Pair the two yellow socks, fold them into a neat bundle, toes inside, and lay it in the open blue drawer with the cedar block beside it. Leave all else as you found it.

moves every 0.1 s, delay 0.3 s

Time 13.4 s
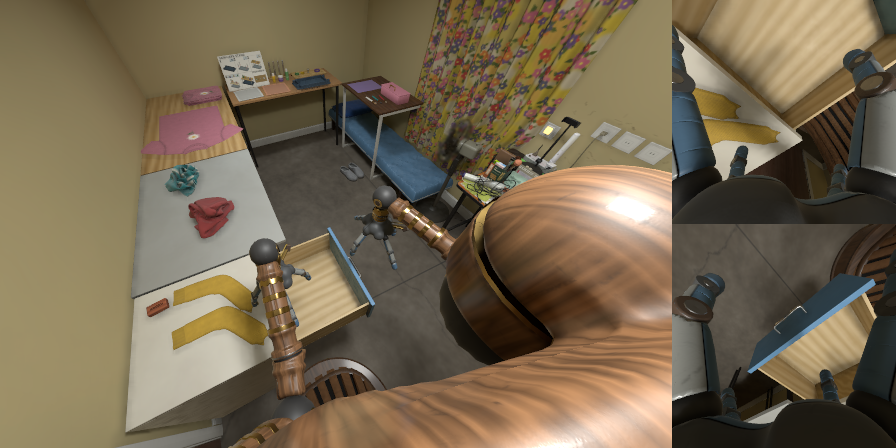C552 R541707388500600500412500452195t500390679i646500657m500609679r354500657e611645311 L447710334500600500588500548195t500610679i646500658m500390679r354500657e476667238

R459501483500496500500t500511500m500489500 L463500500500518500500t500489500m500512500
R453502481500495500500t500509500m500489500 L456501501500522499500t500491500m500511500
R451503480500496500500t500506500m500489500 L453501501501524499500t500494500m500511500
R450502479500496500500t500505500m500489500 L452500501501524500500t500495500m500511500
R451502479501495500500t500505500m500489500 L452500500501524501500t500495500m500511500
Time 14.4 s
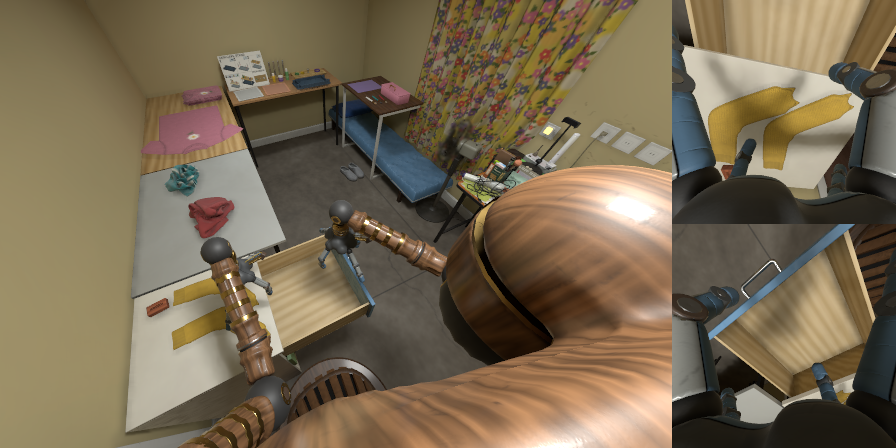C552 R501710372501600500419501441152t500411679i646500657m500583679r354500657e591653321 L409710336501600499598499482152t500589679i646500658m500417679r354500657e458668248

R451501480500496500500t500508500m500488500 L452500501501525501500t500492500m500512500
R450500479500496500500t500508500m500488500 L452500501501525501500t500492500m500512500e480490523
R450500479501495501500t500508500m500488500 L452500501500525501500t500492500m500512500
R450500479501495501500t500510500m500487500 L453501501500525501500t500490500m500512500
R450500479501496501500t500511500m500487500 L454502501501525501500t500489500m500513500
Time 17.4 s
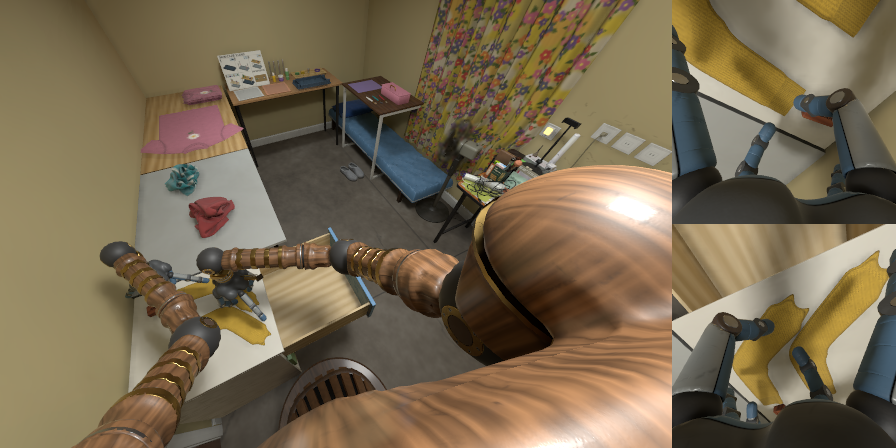C552 R405722333500600499435500424045t500467679i646500657m500532679r355500658e509646334 L330721338500600500522500402045t500533679i646500657m500468678r354500657e415650277

R502519500 L502519500
R502513499 L502513500
R502510499 L502510499
R501509499 L501508499
R501505499 L501504500
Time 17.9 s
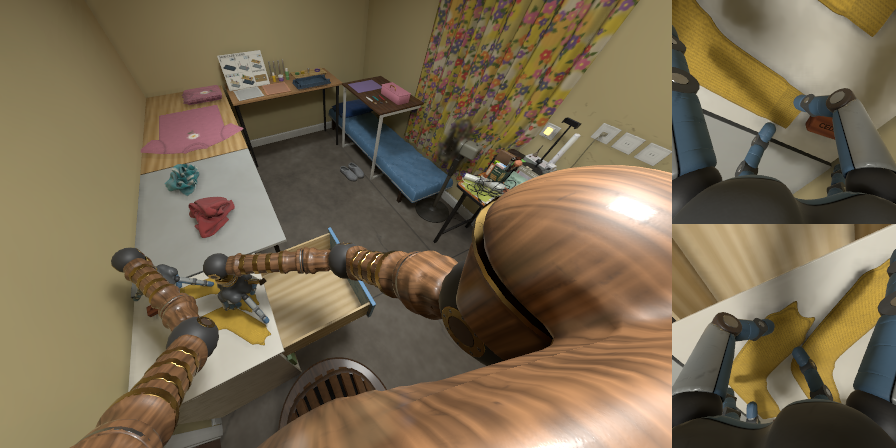C552 R405733333500600499435500424046t500467679i646500657m500533679r355500658e508648331 L330733339500600500522500402045t500533679i646500657m500468679r354500657e414650277

L501500500
Lm500499501
hold
hold
R501501500 Lm500498501
R501502500
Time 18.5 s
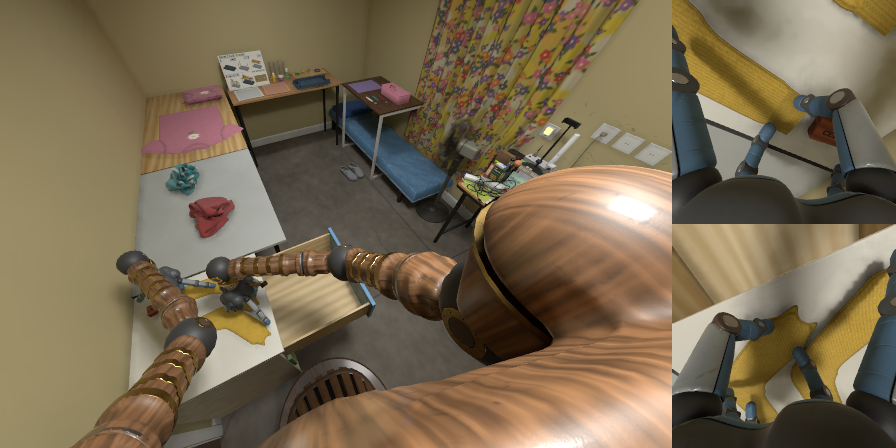C552 R405737333500600499436500424045t500468679i646500657m500532679r355500658e508649330 L330736339500600500522500402045t500533679i646500657m500468679r354500657e413650277

Rt500499501m500501501
Lm500497501
hold
R501502500500499500500m500502501
Lt500501501
hold
Rt500498501m499502501 Lm500497501
hold
R502501500t500502500m499498500 Lt500497500m500501501
Rt500505500m500496500 L501501499t500495500m500504500
Rm500495500 Lt500494500m500505500
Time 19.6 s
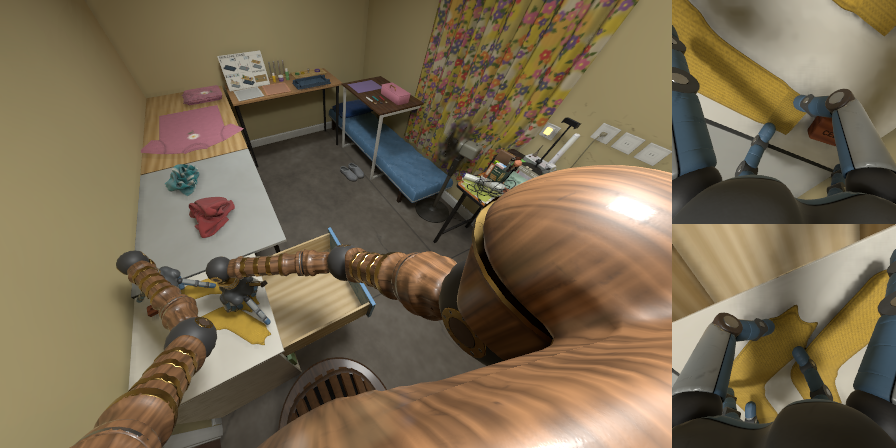C552 R405737334500600500436500423045t500468679i646500657m500532679r355500658e507648331 L330736339500600500522500402045t500532679i646500657m500467679r354500657e413650277

Rt500505500m500496500 L502501499t500495500m500505500
Rt500504500m500496500 Lt500495500m500505500
Rt500504500m500496500 Lt500495500m500505500
Rt500504500m500496500 Lt500495500m500505500
Rt500504500m500496500 Lt500495500m500504500
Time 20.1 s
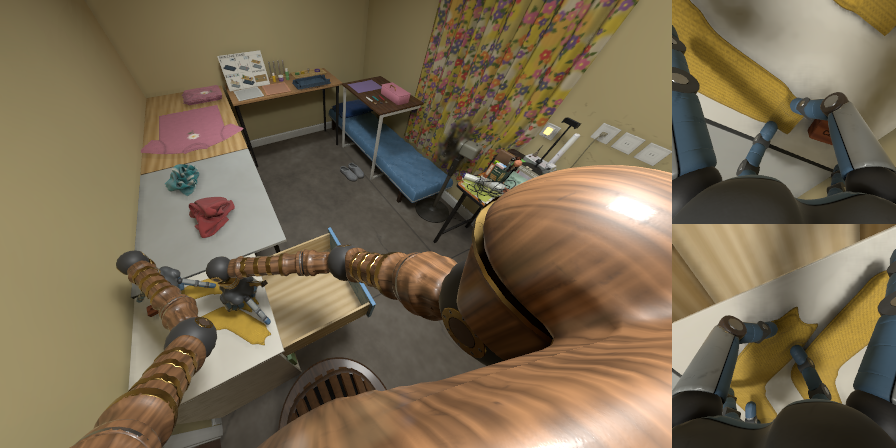C552 R405737334500600500436500423034t500474679i646500657m500527678r355500658e508648331 L330736339500600500522500402033t500525679i646500657m500473679r354500657e413650277

Rt500504500m500496500 Lt500495500m500504500
Rt500504501m500496501 Lt500496500m500504500
Rt500504501m500496501 Lt500496500m500504500
Rt500504500m500496500 Lt500496500m500504500
Rt500505500m500495500 Lt500496500m500504500
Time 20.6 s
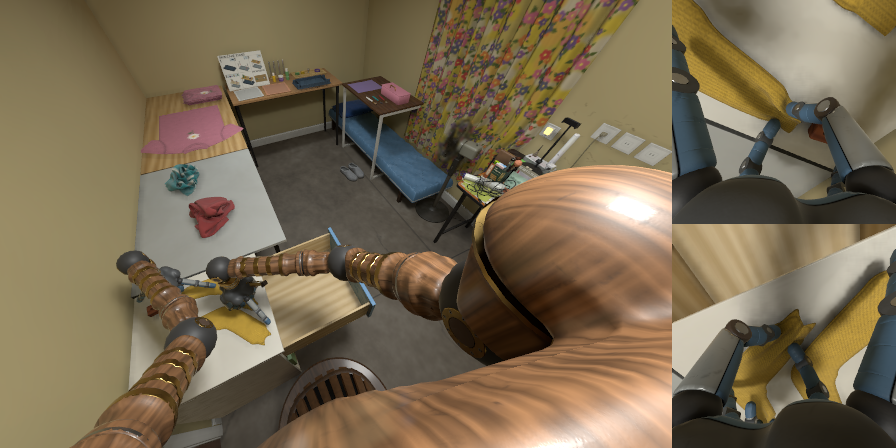C552 R405737334500600500436500423021t500480678i646500657m500521678r355500658e508648331 L330736339500600500522500402018t500517679i646500657m500479678r354500657e413650277

Rt500505500m500495500 Lt500496501m500504501
Rt500505500m500496500 Lt500496501m500504501
Rt500505500m500495500 Lt500496500m500504500
Rt500505500m500495500 Lt500495500m500505500
Rt500505500m500495500 Lt500494500m500505500
